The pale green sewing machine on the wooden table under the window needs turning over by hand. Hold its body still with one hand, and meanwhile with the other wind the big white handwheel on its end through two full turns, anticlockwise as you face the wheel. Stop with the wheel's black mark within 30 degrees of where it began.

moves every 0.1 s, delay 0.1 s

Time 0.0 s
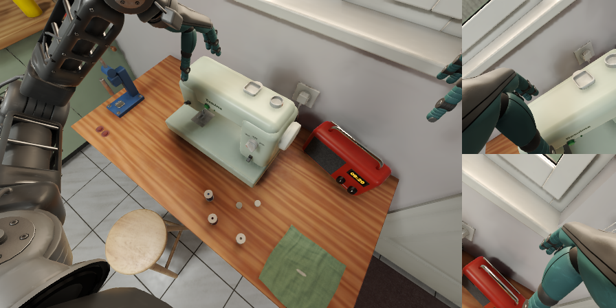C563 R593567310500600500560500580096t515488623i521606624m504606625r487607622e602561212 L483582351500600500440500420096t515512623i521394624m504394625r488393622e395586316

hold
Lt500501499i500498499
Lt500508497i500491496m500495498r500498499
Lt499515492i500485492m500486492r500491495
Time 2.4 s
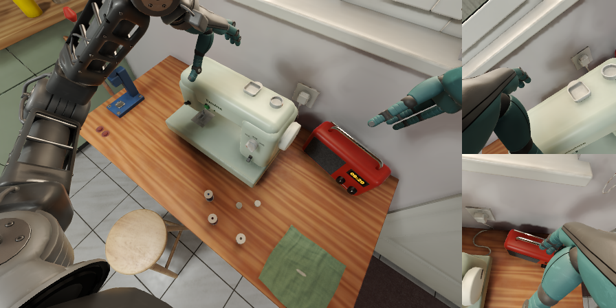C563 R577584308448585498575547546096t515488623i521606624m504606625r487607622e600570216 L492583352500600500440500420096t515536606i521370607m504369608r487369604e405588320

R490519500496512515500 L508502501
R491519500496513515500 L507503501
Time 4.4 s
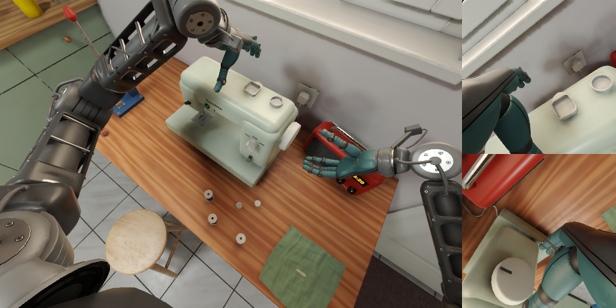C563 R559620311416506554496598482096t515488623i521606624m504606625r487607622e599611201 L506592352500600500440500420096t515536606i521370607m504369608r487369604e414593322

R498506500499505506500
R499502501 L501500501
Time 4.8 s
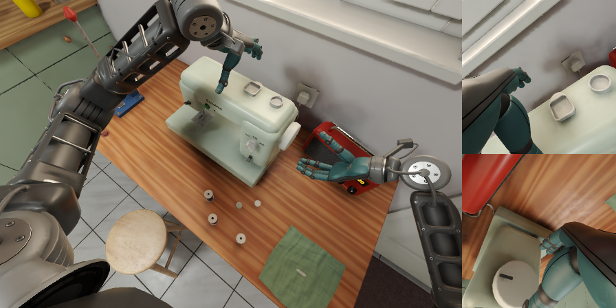C563 R558623312421500561485597481096t515488623i521606624m504606625r487607622e598615197 L507593352500600500439500421096t515536606i521370607m504369608r487369604e415593322

hold
R496501504 L500506500
R489502510502500498500 L501516501
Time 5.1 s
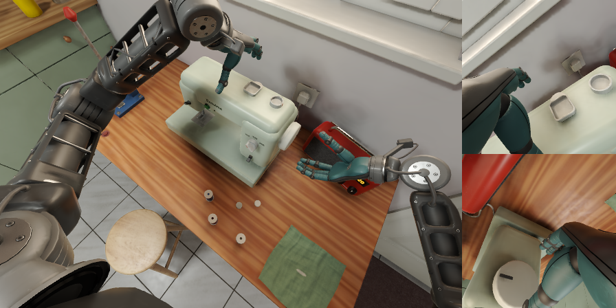C563 R558623312421500561485597481096t515488623i521606624m504606625r487607622e598614198 L507593353500600500439500421096t515536606i521370607m504369608r487369604e415593322

R483502516504500497500 L501525502
R481502518504500497500 L501528502
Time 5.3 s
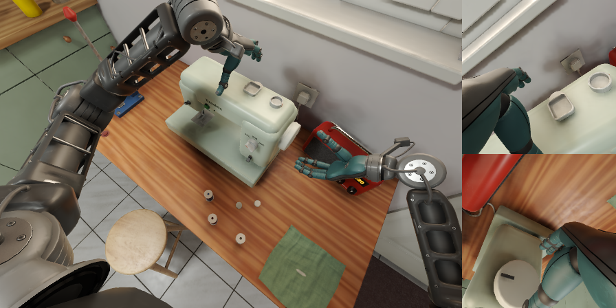C563 R556623314421500561486597482096t515488623i521606624m504606625r487607622e598615199 L507596353500600500439500421096t515536606i521370607m504369608r487369604e414594322

R482502517504500497500 L501527501
R484501514504500497500 L501523501
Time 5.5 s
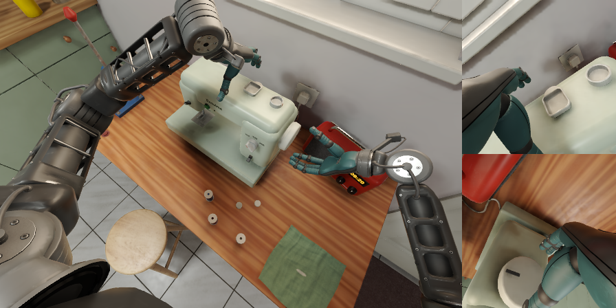C563 R552623317420500561488598485096t515488623i521606624m504606625r487607622e596615202 L507602353500600500439500421096t515536606i521370607m504369608r487369604e412597321

R487500510504500497500 L500517500
R491500507504500497500 L500512500
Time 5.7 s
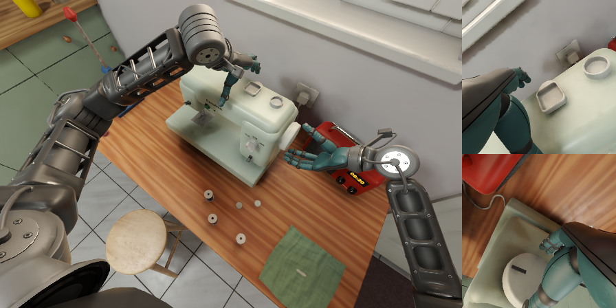C563 R548624320420500561490599488096t515488623i521606624m504606625r487607622e595615205 L507607353500600500439500421096t515536606i521370607m504369608r487369604e411598320

R495500504 L500507500
R498500501
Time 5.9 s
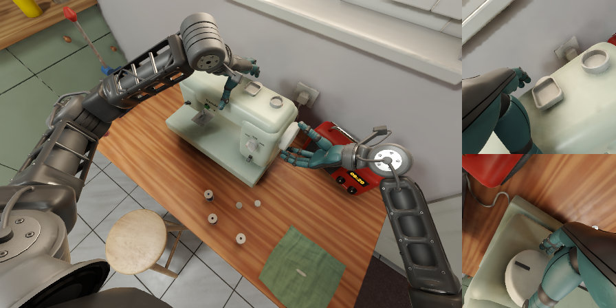C563 R546624322420500560493599491096t515488623i521606624m504606625r487607622e594615206 L507609354500600500439500421096t515536606i521370607m504369608r487369604e410599319

hold
hold
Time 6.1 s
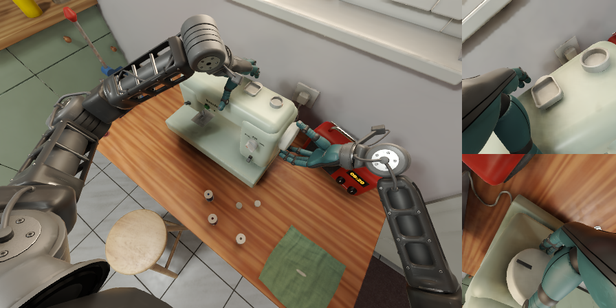C563 R546624322420500560493599492096t515488623i521606624m504606625r487607622e594615206 L507610354500600500439500421096t515537605i521370607m504369608r487369604e410599319

Rt500501500i500499500m500499500r500499500 Lt500498502i500502501m500502501r500501501
R500500500501500499500t500512501i500488501m500488500r500488500 L501504500t500495506i500506505m500506505r500505505
R501500501t500509501i500487501 L501506500i500505504
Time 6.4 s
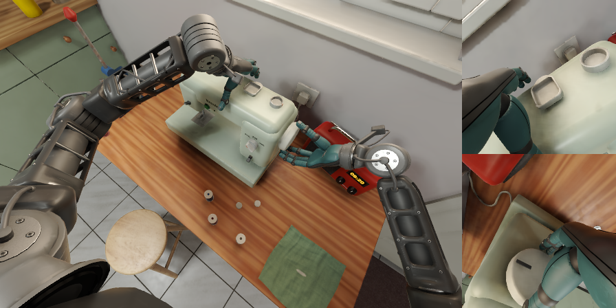C563 R546624322420500560493599492096t515488623i521605624m504606625r487606622e594615206 L507610354500600499439499421096t515537606i521371607m504370609r487369604e410599319

R501500500501500499500t500507501i500494501m500489500r500490500 L501507501t500495505i500504504m500505504r500505504
R501500500502500499500t500505500i500501500 L501508501t500494505i500504504m500505504r500506504
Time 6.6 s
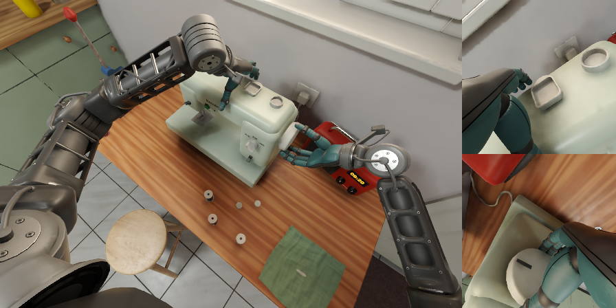C563 R546624322420500560494600492084t515497624i521596625m504597625r488597622e594615206 L507610354500600499439499421096t515535608i521375611m504374612r487373608e410599319

R500499500503500497500t500508501i500495501m500499500r500495500 Lt500495504i500505504m500505504r500506504
R500499500505500496500t500515501i500490501m500497500 L501508500t500498500i500501500m500505504r500505504
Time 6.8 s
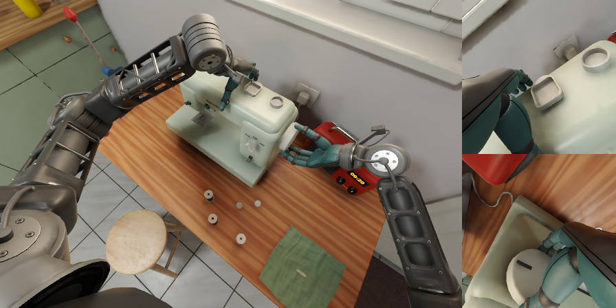C563 R546624322420500560495600493082t515498624i521596626m504595625r488593622e594616206 L507610354499600499439499421096t515535609i521376613m504377614r487376610e411599319

R500499499512500491500t501522501i500487501m500494500r500498500 Li500501500m500505504r500504503
R500500499519500485500m500493500e502509485 Lm500506504r500504503
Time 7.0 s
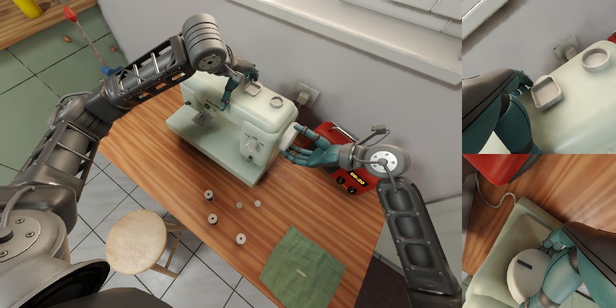C563 R546624323420500560498600497080t515500625i521595626m504596625r488591622e594616205 L507610354500600499439499421096t516534609i521377613m504380617r487380613e411599319

R500501500528501479500i499487501m501492500 Lt500494505i500503502m500501500r500501500
R500501500534501474500 Lt500491507i500504503
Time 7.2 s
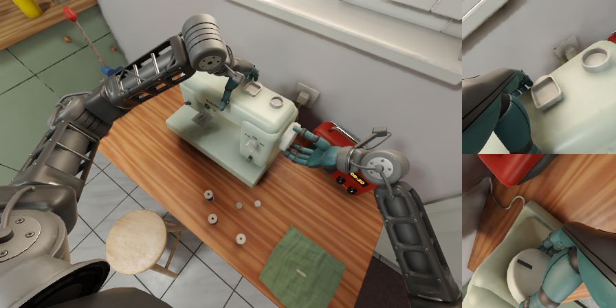C563 R546623322420500560507599510079t516501625i521595626m503595625r488590622e595617202 L507610354500600499439499421096t515536607i521377613m504381619r487381614e411599319

R500501500537500472500t500520500m501493500 Li500504502
R500501500538500471500m501494500 Lm500503500
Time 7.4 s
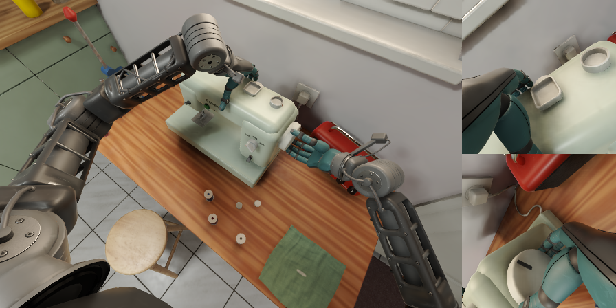C563 R546623322421500561520594526079t516500625i521594626m503595625r488590622e595620197 L507610354500600499439499421096t515535608i521377613m504381618r487381614e411599319

R500501500538501471500
R500500500538501471500
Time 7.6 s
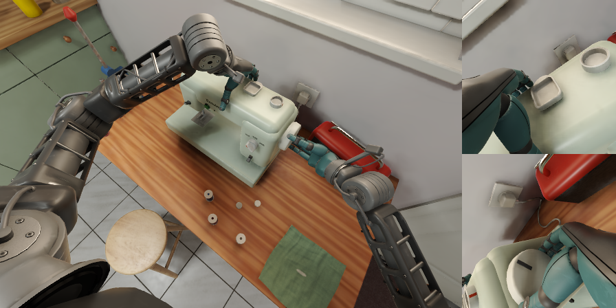C563 R546623322420500560541573555079t516500625i520594626m504594625r488590622e595622192 L507610354500600499439499421096t516533610i521378613m504381618r487380613e411599319

R501500500538500471500
R501500501538500471500
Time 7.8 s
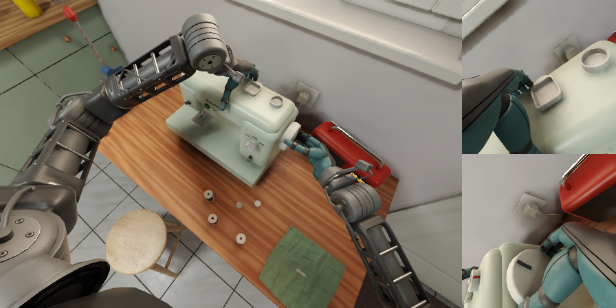C563 R546623322421500561554546571079t516500625i520594626m504594625r488590622e593626188 L507610354499600499439499421096t516533610i521378613m504381617r487380613e411599320

R500501501538500472500
R501501501538500472500t498522500e492507504
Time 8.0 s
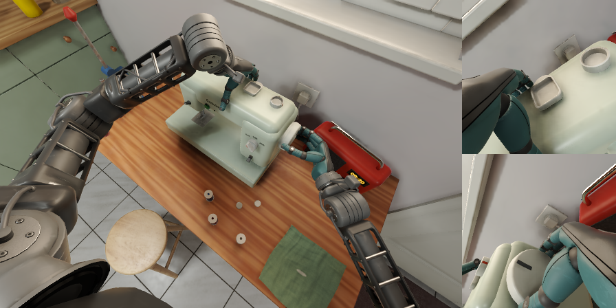C563 R546623322420500560560513579079t516500625i520594626m504594625r488590622e591629186 L507610354499600499439499421096t516533610i521378613m504381617r487380613e411599320

R501500501538501472500e501495513 Lt500495502m500503501
R501500501538501472500e507485522
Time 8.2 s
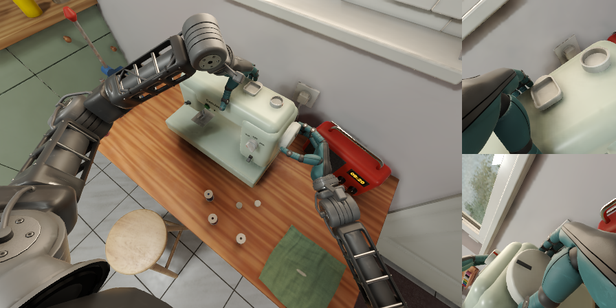C563 R546623322420500560559480578079t517500625i521594626m504594625r488590622e589631187 L507610354499600499439499421096t515533610i521378613m504381617r487380613e411599320

R502500502538501471500e508480530
R502500502538501471500e506477536
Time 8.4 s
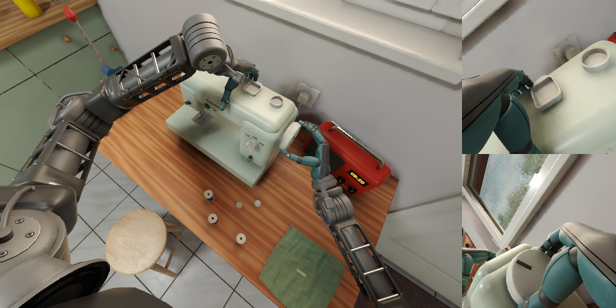C563 R546623322420500561552448568079t516500625i521594626m504594625r488590622e590628191 L507610354499600499439499421096t515535608i521378613m504381618r487380613e411599320

R502500502538501471500t496522500i500489501e501476540
R502500502537500472500e497475542
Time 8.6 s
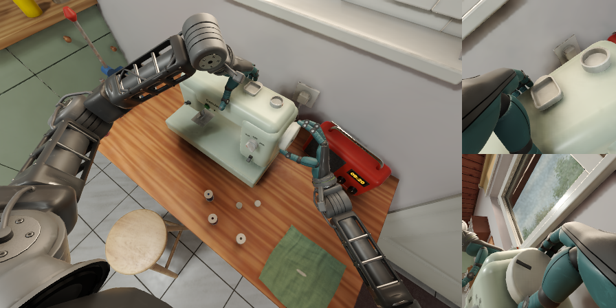C563 R545623322420500561538423550079t517500625i521594626m504594625r488590622e592624197 L507610354499600499439499421096t515535608i521378613m504381618r487380613e411599320

R502500502532500475500e494476539 Lt500492506m500502501r501500500
R502499502526501480500e494480532
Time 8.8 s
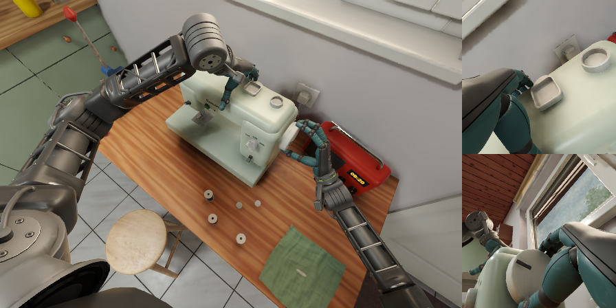C563 R545624322420500560521406527079t516500625i521594626m504594625r488590622e591619206 L507610354499600499439499421096t515535608i521378613m504381618r487380613e411599320

R502499502516501488500
hold
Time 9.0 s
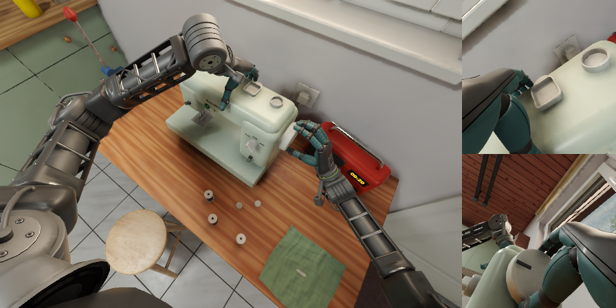C563 R545624322420500560506401508079t516500625i521594626m504595625r488590622e590615212 L507610354499600499439499421096t515534609i521378613m504381618r488380613e411599319

hold
hold
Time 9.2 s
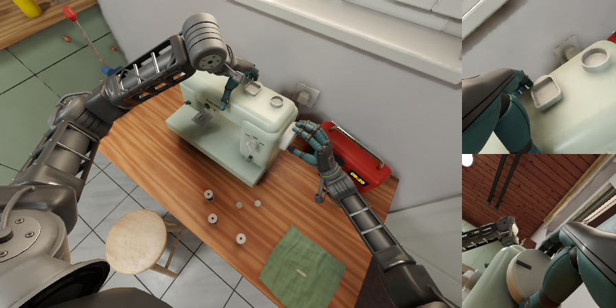C563 R545624322420500560502400502079t515500625i522594626m504595625r488590622e590614214 L507610354499600499439499421096t516533610i521378613m504381618r488380613e411599320

hold
R502499502t499510501i500494501m500497500
R502499502499501502500t501500500i500499500m500499500
R502499502498501502500t500498500i500502500m500502500r500502500
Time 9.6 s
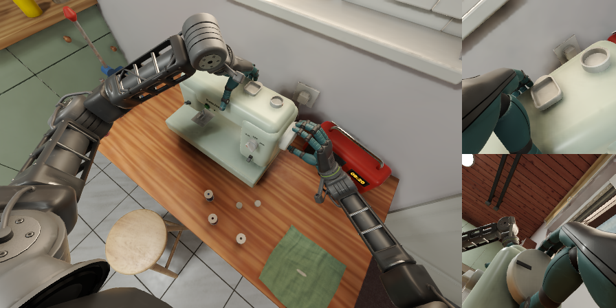C563 R545624322420500560502400502079t515500625i522595626m504595625r488590622e590614214 L507610354499600499439499421096t515533610i521378613m504381618r488380613e411599320

R501499501498500502500t500496500i500504500m500504500r500505500
R501499501497500502500t499490499i499506500m500511500r500516500
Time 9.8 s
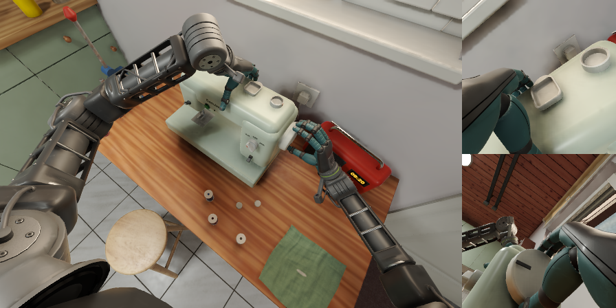C563 R546624322421500561503400503082t516498625i522596626m504595625r488591622e590614214 L507610354499600499439499421096t516533610i521378613m504381618r488380613e411599320

R500500500495500504500t499490498i499507499
R501501499489500508500t500494499i499506499
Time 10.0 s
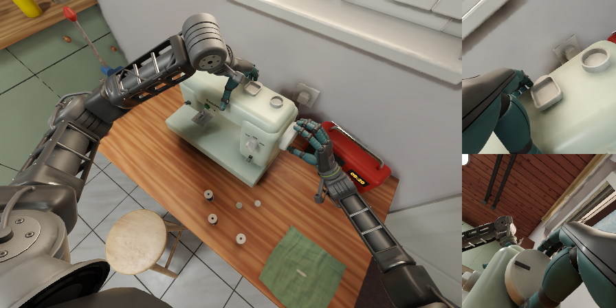C563 R546623322420500560504400504087t515496625i522598626m504598626r488594622e590614213 L507610354499600499439499421096t515533610i521378613m504381618r488380613e411599320

R501501499482500514500
R501500500474500520500
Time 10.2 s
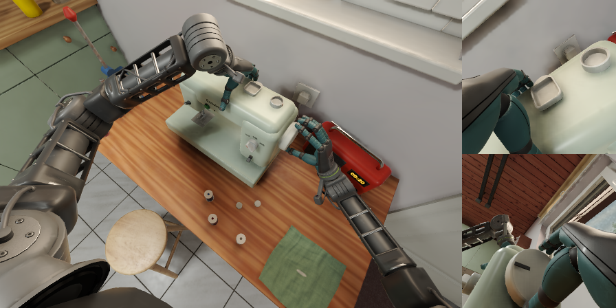C563 R546623322420500561507401509096t515489623i522603625m504606626r487606622e591614212 L507610354499600499439499421096t515533610i521378613m504381618r488380613e411599319

R500500500468500525500
R500500499464500527500
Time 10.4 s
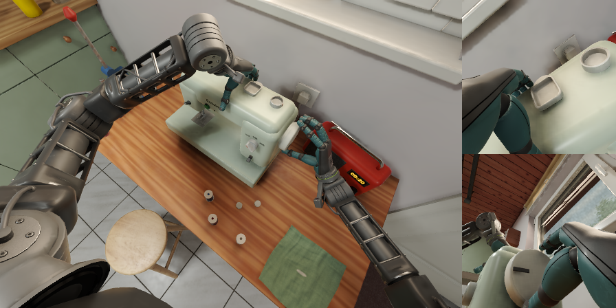C563 R546623322420500561522407529096t515488623i521604625m504606626r488606622e593615207 L507610354499600499439499421096t515533610i521378613m504381618r488380613e411599319

R500500499464500527500e514499472
R500501499467500525500
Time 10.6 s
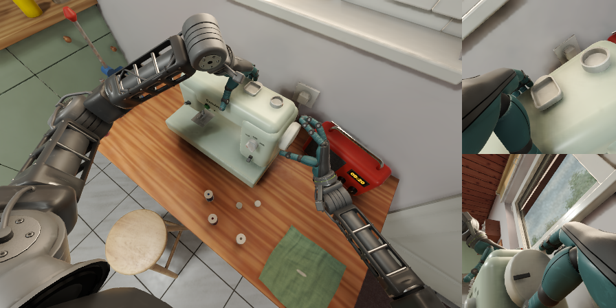C563 R546623322421500561539423551096t515488623i521604625m504606626r488606622e596616201 L507610354500600499439499421096t515533610i521378613m504381618r488380613e411599319

R500501499471500522500
R500501499476500519500
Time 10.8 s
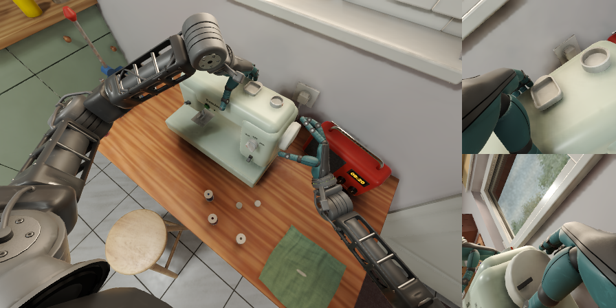C563 R546623322421500561551446567096t515488623i521604625m504606626r488607622e598615196 L507610354500600499439499421096t515533610i521378613m504381618r488380613e411599320

R500500499479500516500 Lt500496503i500504503m500503501r499501500
R500500500483500512500e496511489
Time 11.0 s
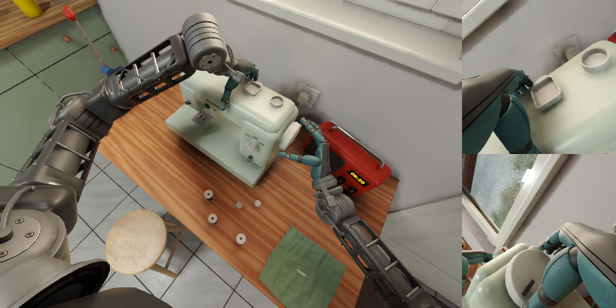C563 R546623322421500561556462573096t515488623i521604625m504606626r488607622e599617192 L507610354500600499439499421096t515533610i521378613m504381618r488380613e411599320

R500500499486500510500e501500495
R500500500488500510500 Lt498498500i500506503r500500501
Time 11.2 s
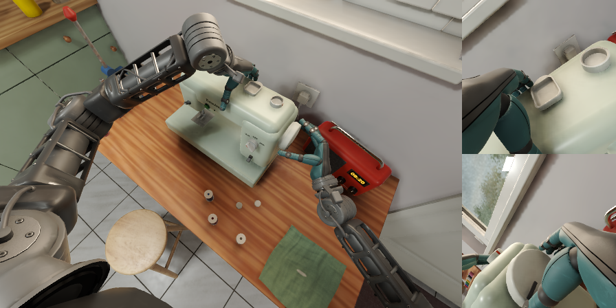C563 R546623322421500561560479578096t515488623i521604625m504606626r488607622e598619190 L507610354500600499439499421096t516532611i521377613m504381618r488380613e411599319

R500499500487500510500
R501501500485500511500
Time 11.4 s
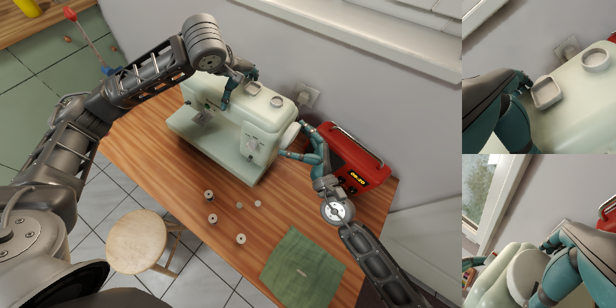C563 R545623322421500561561493579096t515488623i521604625m504606626r488607622e599617190 L507610354500600499439499421096t516532612i521377613m504381618r487380613e411599319

R502501499483500513500 Lt499495503i500504502r500501501
R501501499481500515500
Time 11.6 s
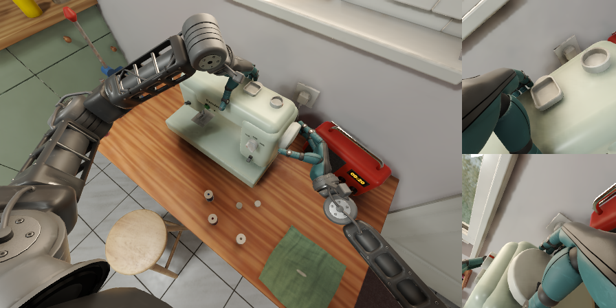C563 R545623322420500561561506579096t515488623i521604625m504606626r488607622e603609192 L508610354500600499439499421096t515535608i521378614m504381618r487380614e411599319

R500500500479500516500
R501500500476500518500
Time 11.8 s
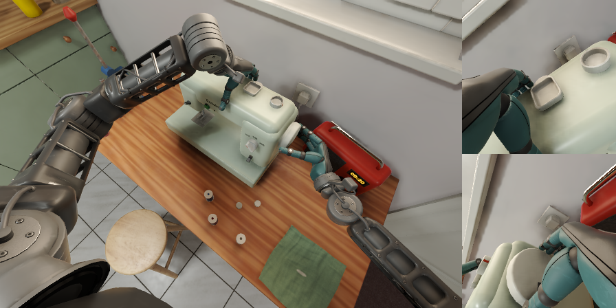C563 R545623322420499561559523578096t515488623i521604625m504606626r488607622e606600194 L507610354500600499439499421096t515534609i521378614m504381618r487380614e411599319

R500501500473499520500 Lt500494504i500503502r500502501
R500500499472499521500
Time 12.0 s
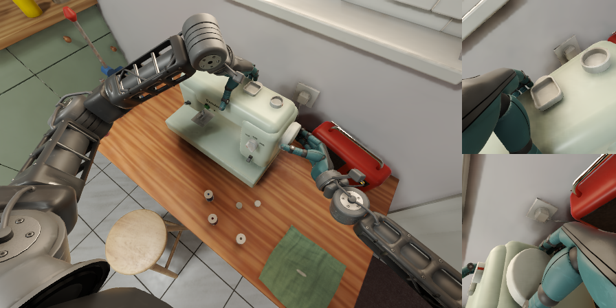C563 R545623322421499561555542572096t515488623i521604625m504606626r488607622e608589198 L507610354500600499439499421096t515534609i521378614m504381618r487380614e411599319

R500500500471500521500
R500500500470500522500
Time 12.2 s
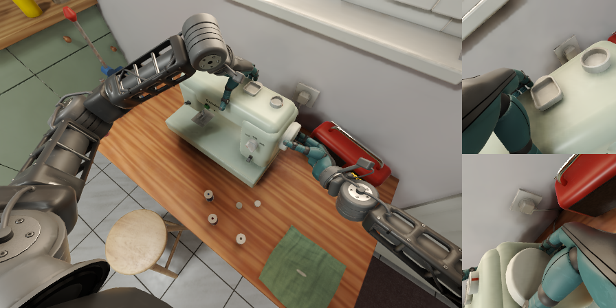C563 R545623322420499560546563562096t515488623i521604625m504606626r488607622e608576202 L507610354500600499439499421096t515534609i521378614m504381618r487380614e411599319

R501500500470500522500
R501500500469500523500
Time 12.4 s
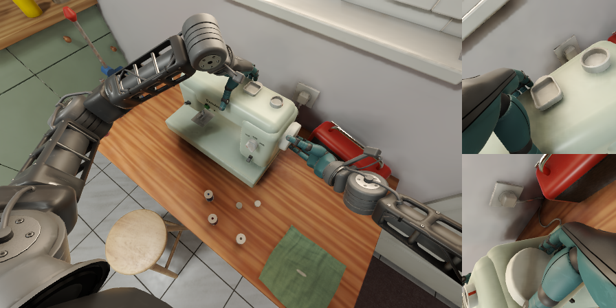C563 R545624322420499560535581547096t515488623i521604625m504606626r488607622e605563207 L507610354500600499439499421096t515534610i521378614m504381618r487380614e411599319

R500499500469500523500
R500498500471499521500e477478522
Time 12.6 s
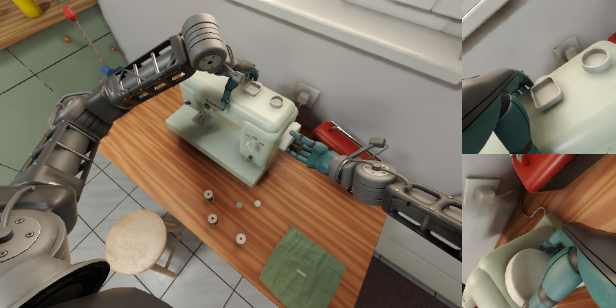C563 R546624322421499561520594528096t515488623i521604625m504606626r488607622e600552212 L507610354500600499439499421096t515534610i521378614m504381618r487380614e411599319

R499500499476499518500e487495515
R500501499485500511500
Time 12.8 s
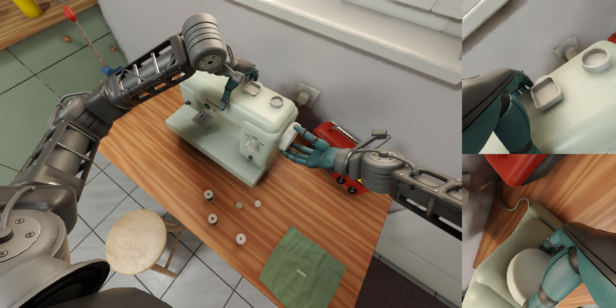C563 R546623322421499561508599512096t515488623i521604625m504606626r488607622e595547216 L507610354500600499439499421096t515534610i521378614m504381618r487380614e411599319

R500501499494500504500
hold
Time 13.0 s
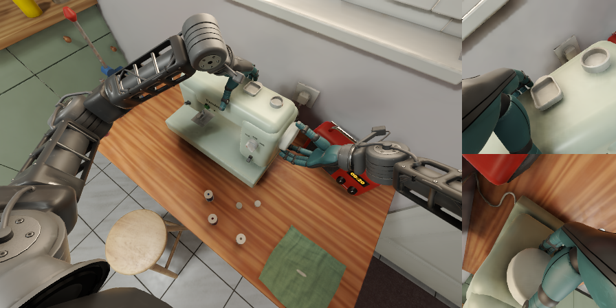C563 R546623322421500561495600495096t515488623i521604625m504606626r488607622e593547218 L507610354500600499439499421096t515534610i521378614m504381618r487380614e411599319

hold
Rt500509502i500495501m500494500r500494500e504505498
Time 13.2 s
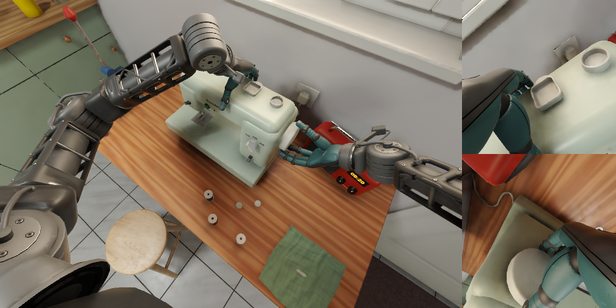C563 R546623322421500561495600494096t515488623i521604625m504606626r488607622e593547219 L507610354500600499439499421096t515534610i521378614m504381618r487380614e411599319

R500501499501500499500i500488501m500488500r500488500
R500501499502500499500t500507501m500489500r500489500
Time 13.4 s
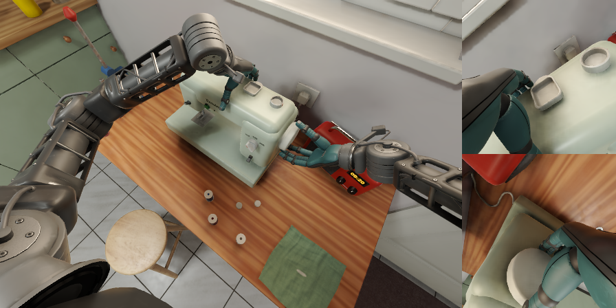C563 R546623322421500561495600494096t515490624i521602625m504605625r488605622e594548218 L507610354500600499439499421096t515534610i521378614m504381618r487380614e411599319

R499500499502500499500t500504500i500496499m500496500r500496500e505505496
R500500500503500498500i500507499m500496499r500497500e506505494
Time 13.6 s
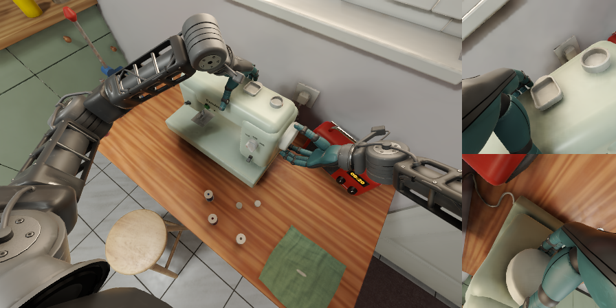C563 R546624322421500561496600495084t515497625i521595626m504596625r488596622e594548218 L507610354500600499439499421096t515534610i521378614m504381618r487380614e411599319

R501500499505500496500t500501500i500500501m500499500r500496500e506505494
R501500499512500491500t500509501i500493501m500496500
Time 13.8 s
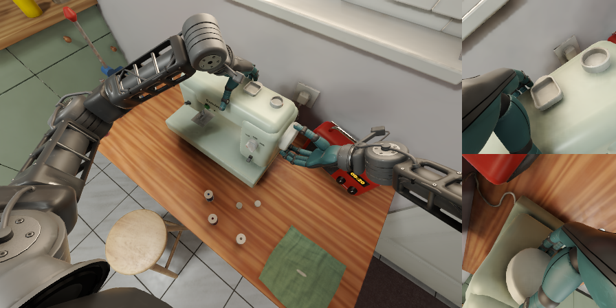C563 R546623322421500561497600497084t515498625i521598626m504595625r488595622e596550217 L507610354500600499439499421096t515534610i521378614m504381618r487380614e411599319

R501500499518500486500t500517502i499486501m500494500 Lt500494504
R501500499524500481500t500520501i499488500m500493500
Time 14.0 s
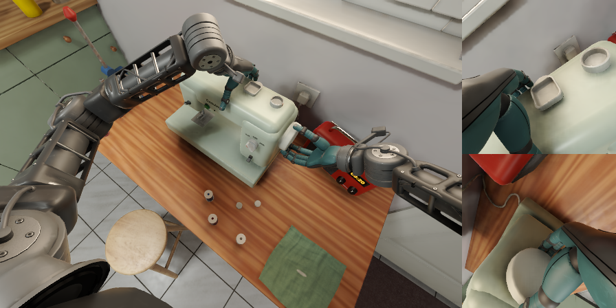C563 R546623322420500561502600504082t515498625i521596626m504595625r488592622e597551215 L507610354500600499439499421096t515534610i521378614m504381618r487380614e411599319

R501500499527500478500i500488501m500493500r500499500
R500500499530501477500i500488501
